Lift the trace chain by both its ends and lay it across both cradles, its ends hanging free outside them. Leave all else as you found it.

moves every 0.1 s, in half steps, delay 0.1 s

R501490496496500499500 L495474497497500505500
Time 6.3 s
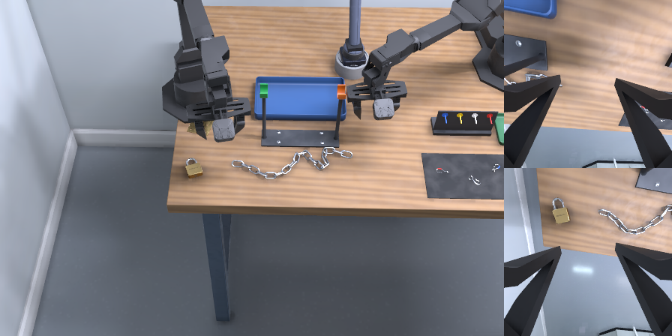C552 R471830535499600502599500511066 L571849567502600501599498510066

R502492499495494497500 L504472492494508508500
R505498503491486497493 L514470485489520512493
R507508508488474496500 L522470476483538518500
R508516512483464493496 L527468468478554524489
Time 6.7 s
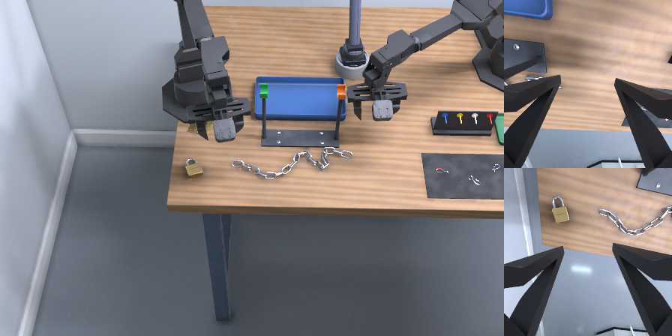C552 R471831536500600500599500517059 L572850567500600499600500500059

R508524512482454491500 L522472463475566527500
R508530512480450490495 L512480467473574528496
R506534511480450490500 L498482469473576526500
R506534513479450488496 L489484472473578526495
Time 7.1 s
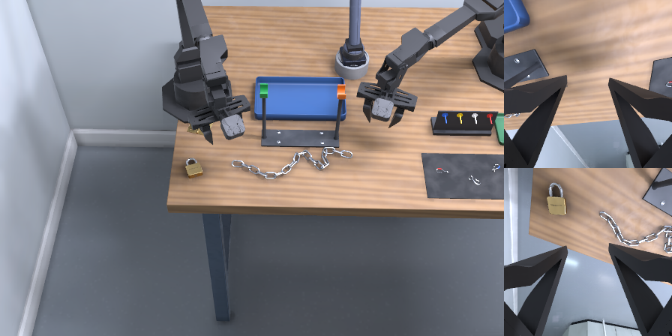C552 R473837538505600493590498543050 L575852562487599491591508460050

R506536511481450487500 L481490473473578526500
R508536512483452487495 L478498471475578527496
R508536512483452487500 L475502470475578527500
R508538512482452485496 L472504471476578529495
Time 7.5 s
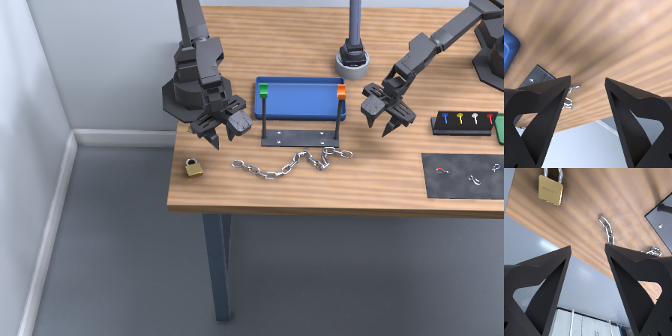C552 R474845540514598489574497567041 L572856559472595490562510422041

R508542512484452484500 L467502471478576530500
R509546514484452484500 L462500468481576532500
R511546515486452483500 L462502468485574532500
R511548515489450485500 L460500469487574536500
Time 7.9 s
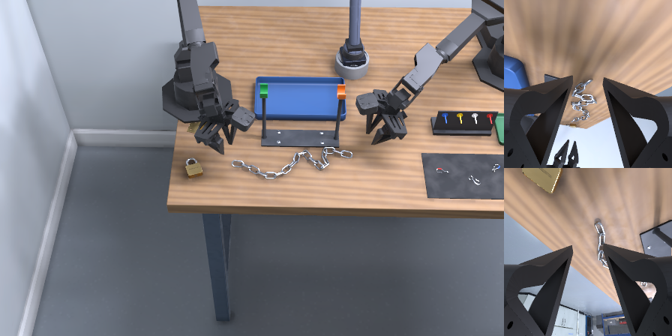C552 R475852543525596487551498586037 L567859556455589497519507402036

R513546515491452484500 L460496469490572539500
R513546515492454484500 L462496473493570538500
R511540513493460485500 L467492475497562537500
R508534510496468487500 L472488478500552532500
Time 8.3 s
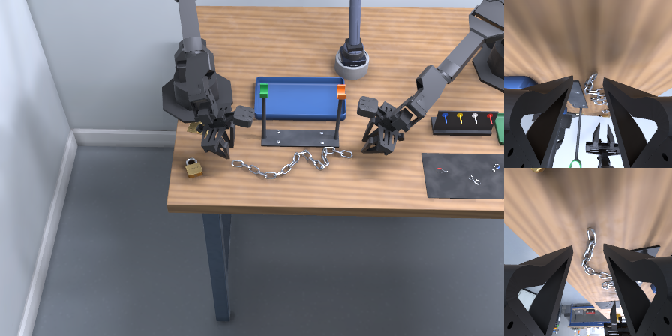C552 R477860546536593492524499597037 L563863553443580515478503403036

R506522506497480490500 L477484482499536523500
R503510501498490494500
R502502499 L486476490499508511500
hold
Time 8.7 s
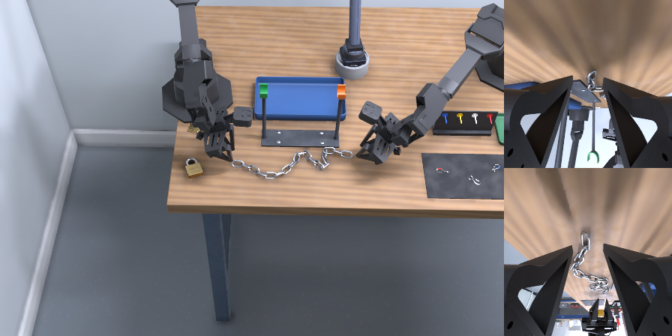C552 R478863547540592495515500599037 L561864552440576526463502407036

hold
R501502497 L491476490
R507516496 L475490494
R515534493 L455506498
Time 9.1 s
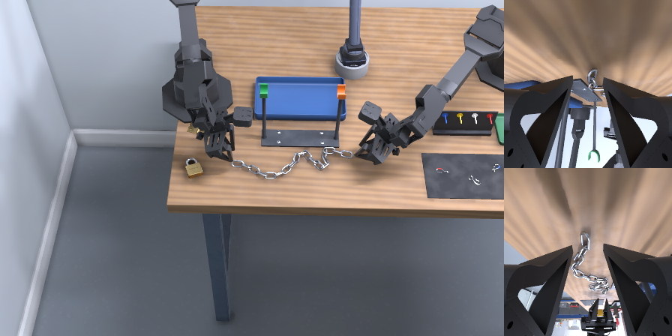C552 R478864547540592495515499599037 L560864552439575527462502408036

R521546493 L444516503
R523548494 L442516510
R520534496 L455504511
R511518496
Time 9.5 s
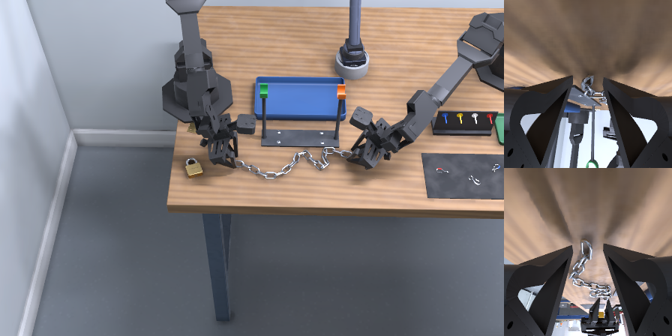C552 R481871546540592495515499599037 L554870553439575527462502408036

hold
R506504498500500500462 L484484501497500503464
hold
hold
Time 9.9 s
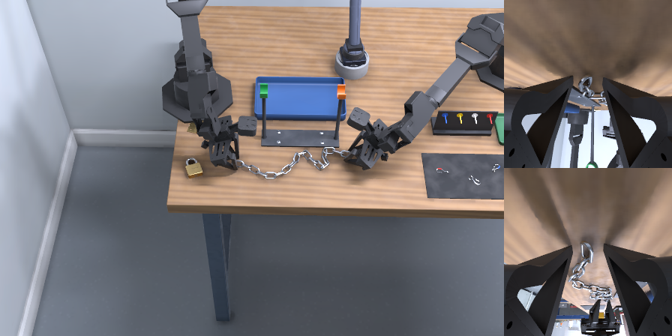C552 R481871547540591496515498599029 L554870552439575526463502407027

hold
R504504488
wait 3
R497472490495500497500 L499446496497498505500
R490440495494500494500 L511408490497494505500
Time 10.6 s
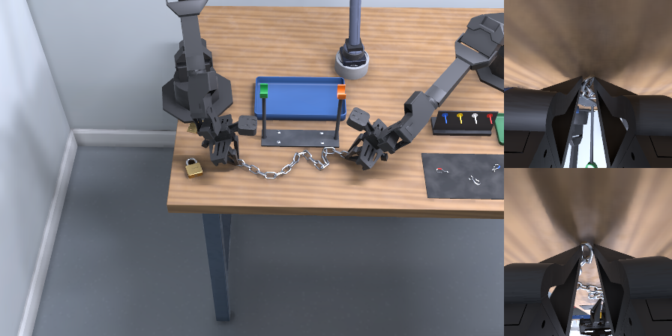C552 R481871547540591496515498599013 L554870552439575526463502407014

R482402497492500488500 L527368491496488506500
R474374498491500484500 L538332488492482509500
R473360500490500482500 L549318488493478511500
R472354505491500480500 L554318493493476511500
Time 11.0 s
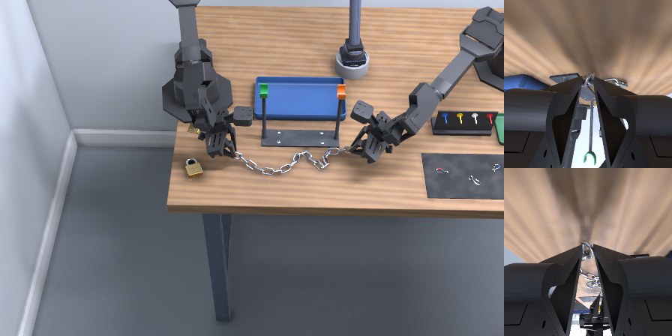C552 R479859549545589496513498599013 L558858553438575523468503405014

R473352509491500480500 L555322495493476511500
R474350511491500480500 L554322497492476509500
R476348510491500480500 L552322498493478511500
R477346512492500482500 L552320500493478511500
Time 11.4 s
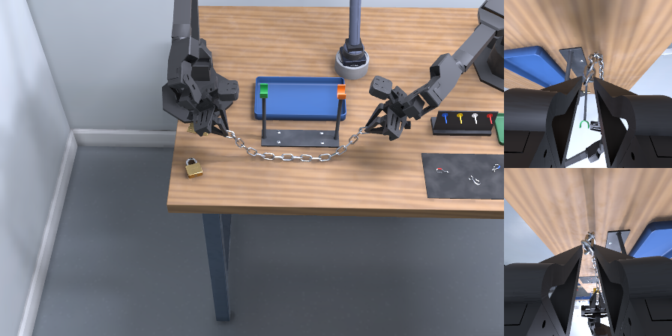C552 R474839551554584494513498599013 L566837552434574515480502402014

R476344516492500482500 L554316499493478511500
R476346523492498482500 L554314503493478511500
R482354535492496482500 L547324520492482509500
R489368550492492484500 L536338539491486511500
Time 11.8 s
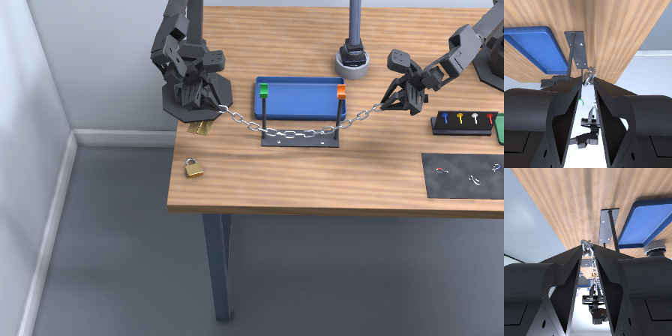C552 R471817555563578494511498599013 L573816553432573508492503400014

R498392564493490485500 L526366559492490509500
R502416571494488487500 L515394571
R504446564495490491500 L509426573496500506500
R506466551496492493500 L507446561
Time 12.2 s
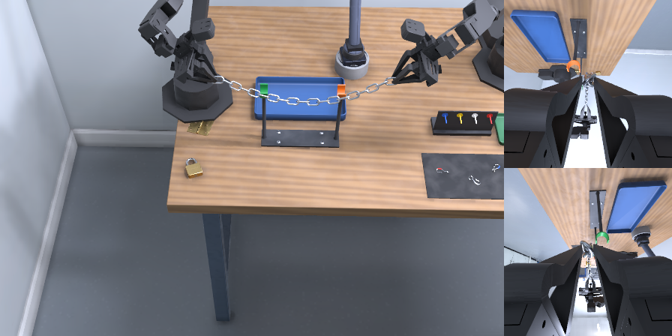C552 R470802564569572497506498600013 L576800560430572503497502400014

R504480532 L509456539
L509462522496500506500
hold
hold
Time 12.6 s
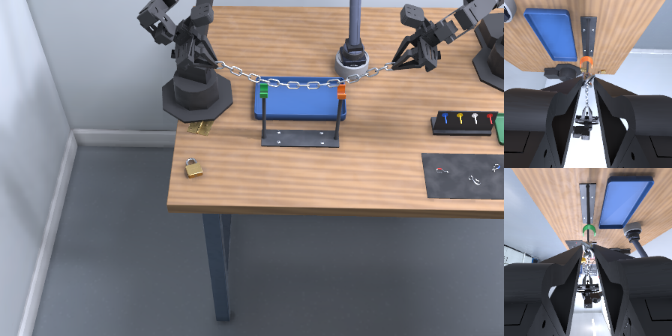C552 R471800570570571499503499600013 L576799566431572504496502400014

hold
hold
hold
hold
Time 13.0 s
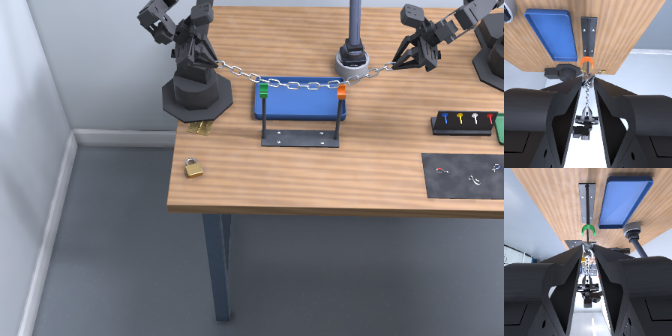C552 R471800570570571499503498600013 L576799566431572504496502400014

hold
hold
hold
hold
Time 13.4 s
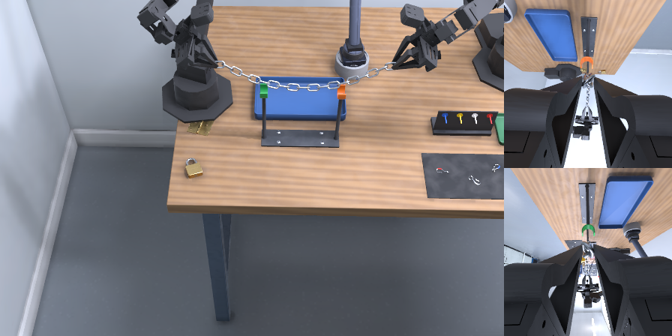C552 R471800570570571499503498600013 L576799566431572504496502400014

hold
hold
hold
hold
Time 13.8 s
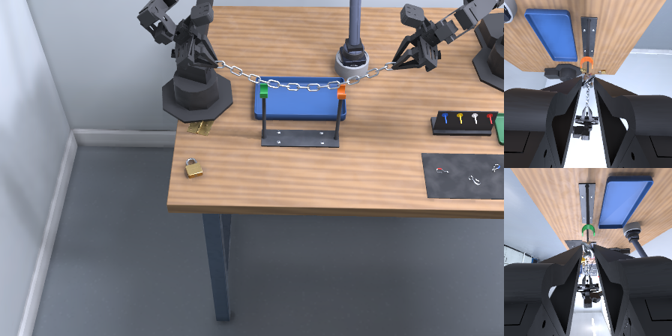C552 R471800570570571499503498600013 L576799566431572504496502400014

hold
hold
hold
hold
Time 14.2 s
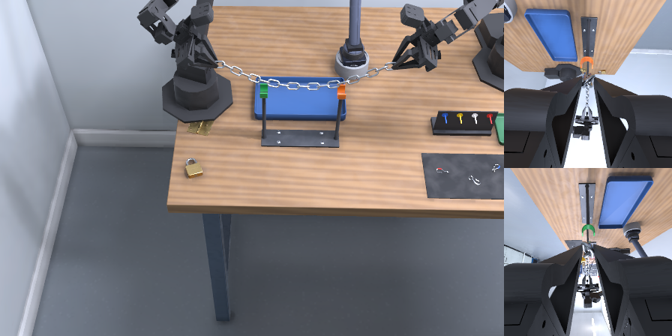C552 R471800570570571499503498600013 L576799566431572504496502400014

hold
R501510504 L504478511
R500528506 L503494516
R498552507 L502518518
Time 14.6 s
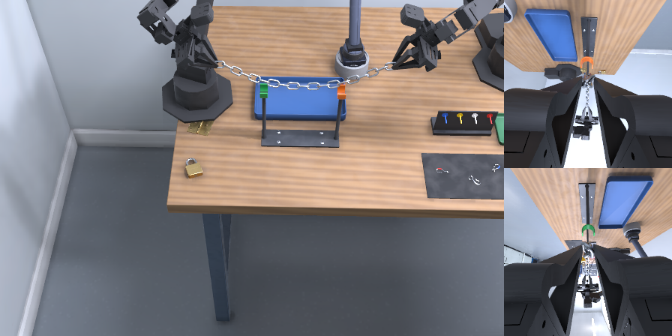C552 R471801570570571499503499600013 L577800566431572504496502400014

R497572505 L502538518
R497586503 L500564513
R498596501 L498584507
R497602499 L499592503
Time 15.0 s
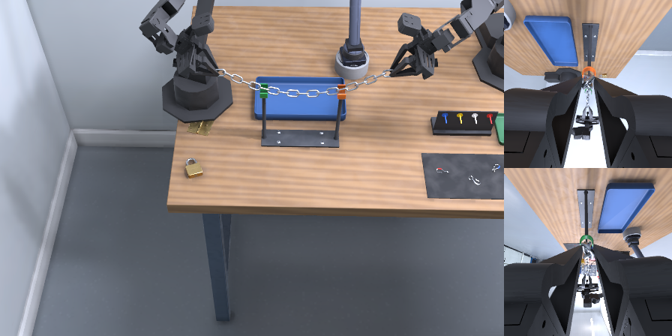C552 R471812571571571499502499600013 L576811568431572504496502400014

R499608498 L499596503
R506610498 L494600502
R516612499 L487604504
R532608502 L472602505
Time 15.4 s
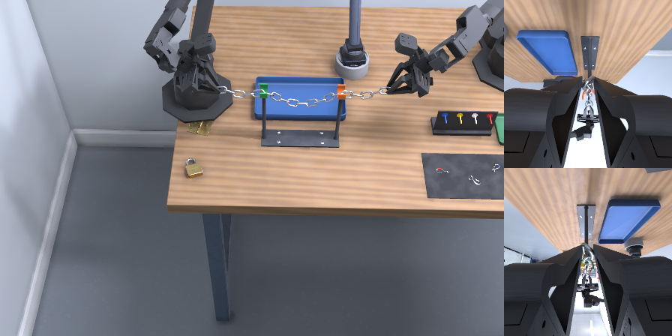C552 R471829571571571498503500600013 L576828568430571503496500400014

R549604501 L456596506
R568594501 L434582505
R578580500 L421566503
R578562500 L417542502
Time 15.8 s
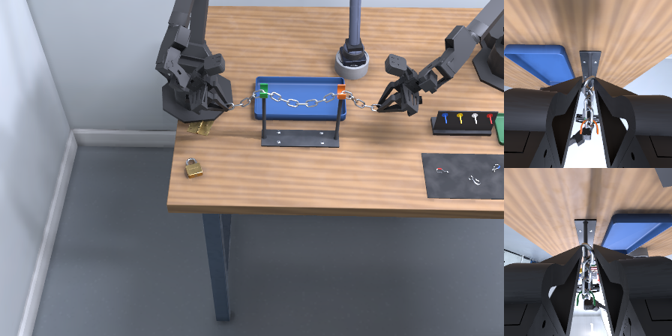C552 R478845571570571498503499600013 L571845569430572503496501400014

R569542498 L422520498
R547524497 L442502498
hold
R512504498
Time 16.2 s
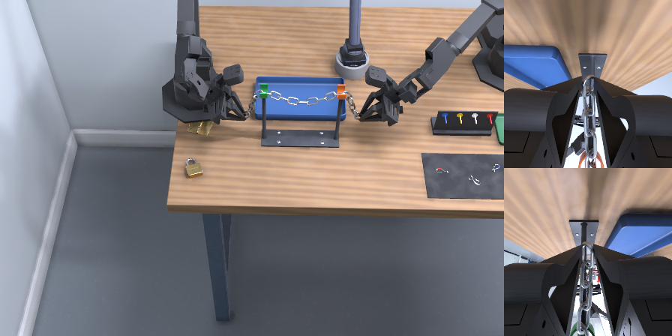C552 R488852571570571498502500600013 L561852569430572504496501400014

hold
hold
hold
R503498501500500500520 L488478496497500503519
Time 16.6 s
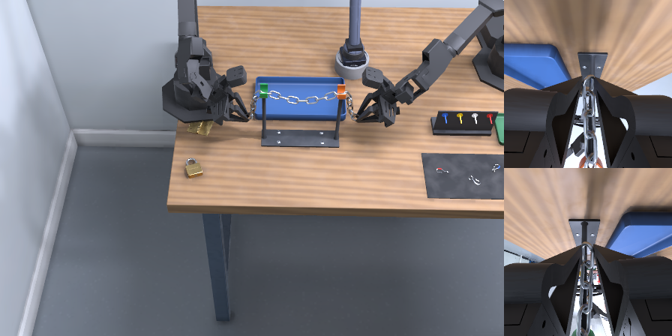C552 R488853571570571498503500600013 L560852569430572504496501400014

hold
hold
L489478497497500505500
R497494499499500498513 L495474497497500505513
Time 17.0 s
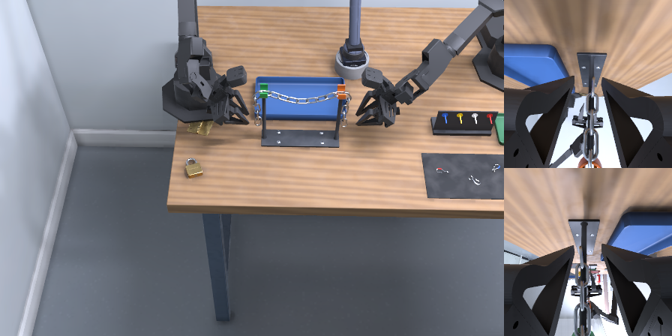C552 R488853571570571498503500600033 L560852569431572503496501400033

R479480494 L516456497
R456462489499500498513 L542436495497500505513
R432438484 L571412492
R417422485496500499508 L588392486494498506508
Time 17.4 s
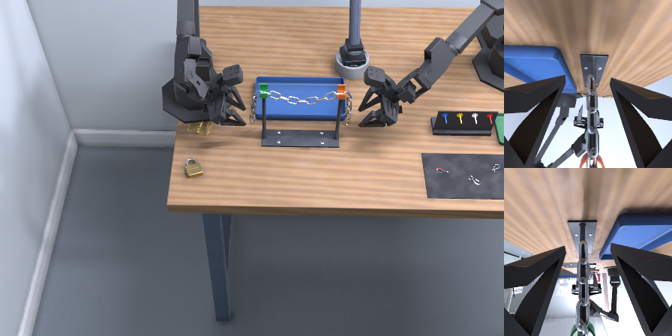C552 R484850571571571499503498600055 L565849570431572505496502400054

R413410493 L591384487
R417406498496500501504 L584382492496500506504
R432410499 L565388493
R448424500 L551400494
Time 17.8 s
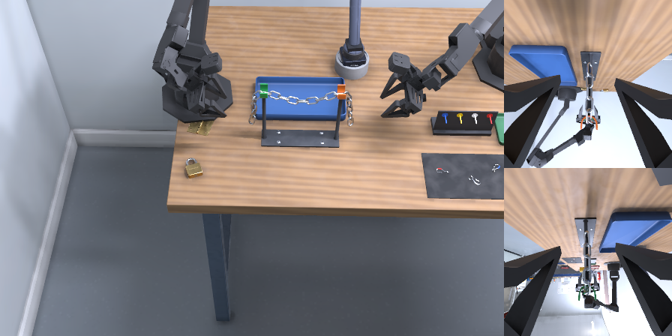C552 R471837571571570499504498600066 L578835568431572504496502400066

R468446498 L530424496
hold
L503454495
hold
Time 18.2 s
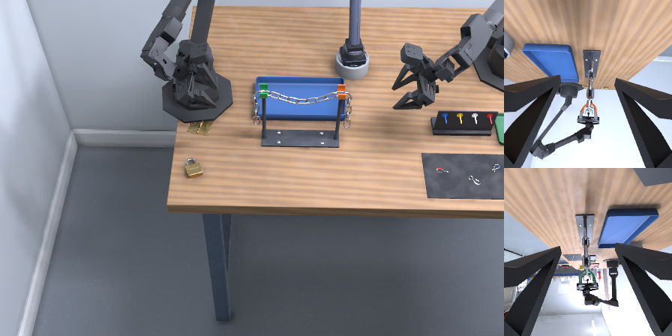C552 R468831571571570499503498600066 L582831568431573505495503400066

hold
hold
hold
hold
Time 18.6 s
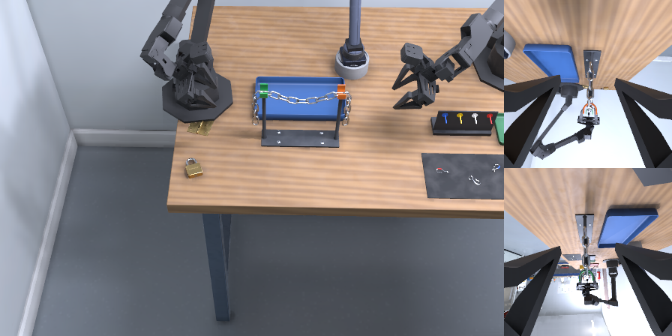C552 R468831571571570500503498600066 L582831568431573505495503400066

hold
hold
hold
hold
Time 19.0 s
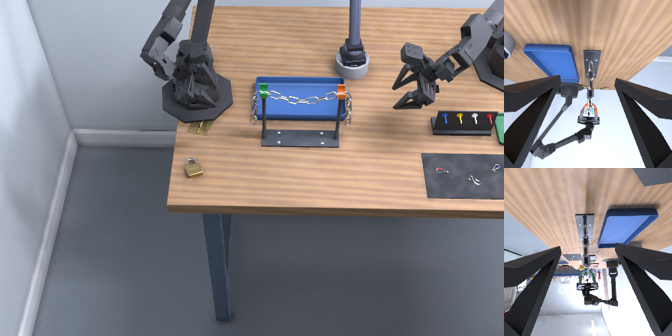C552 R468831571571570500503498600066 L582830568431573505495503400066

hold
hold
hold
hold
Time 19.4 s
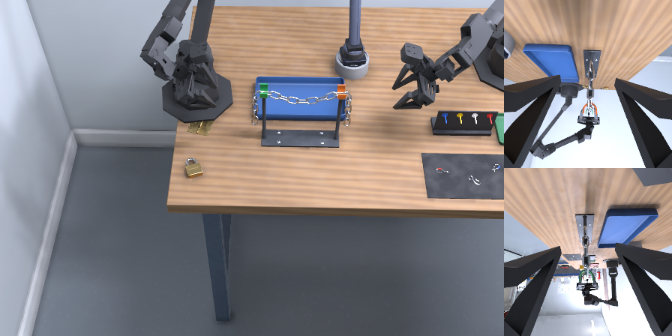C552 R467831571571570500503498600066 L582830568431573505495503400066

hold
hold
hold
hold
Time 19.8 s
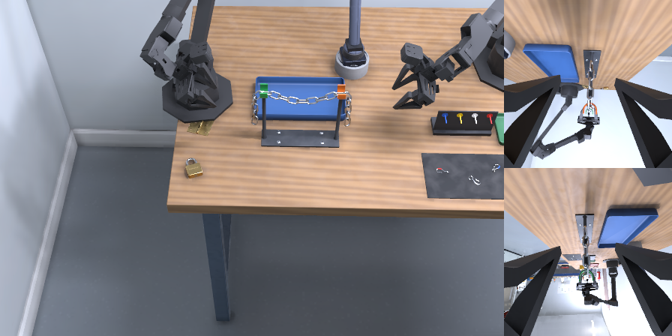C552 R467831571571570500503498600066 L582830568431573505495503400066

done
